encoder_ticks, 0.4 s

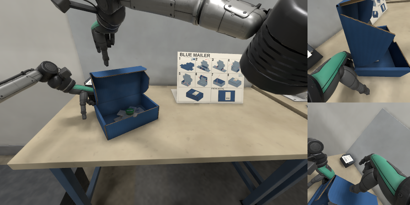R joints 137 4 -104 55 93 -50 34, 717 93 281, 29 11 -95, 87 39 31, 53, tips 15 0 125, 15 93 125, 7 43 75, -10 41 66, -21 39 60. L joints 100 29 -74 47 111 -74 -21, 687 148 52, -32 -26 -91, -74 67 7, 72, tips 15 12 123, 15 -106 124, 6 -44 74, -10 -40 66, -22 -39 60. Torso joints 127. Base. Camera 223 -15 379, 83 -16 -53, -16 -99 5
3609,2092,865,2674,3104,1475,2433,53,15,0,125,15,93,125,7,43,75,-10,41,66,-21,39,60,3187,2384,1210,2579,3310,1203,1808,72,15,12,123,15,-106,124,6,-44,74,-10,-40,66,-22,-39,60,127,0,0,2048

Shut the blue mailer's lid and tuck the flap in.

3639,2169,819,2839,3077,1522,2515,53,15,1,125,15,93,125,7,43,74,-10,41,66,-21,39,59,3188,2385,1211,2581,3310,1202,1809,72,15,13,123,15,-106,124,6,-44,74,-10,-40,66,-21,-39,60,126,0,0,2048
